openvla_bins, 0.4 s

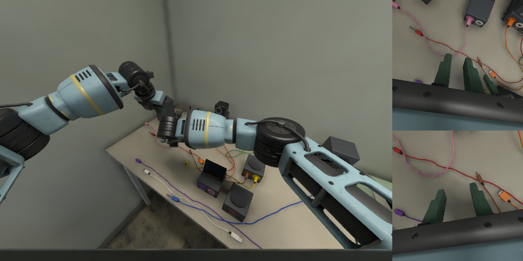R -92 48 634, -1 26 97, 100 -1 1, 42. L -164 -92 602, 15 38 91, 95 19 -23, 21. Base. Head 0 40. Camera 591, 0 -76 -64

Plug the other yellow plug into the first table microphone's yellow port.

152 164 132 128 164 159 96 128 128 128 128 128 128 49 128 128 128 128 128
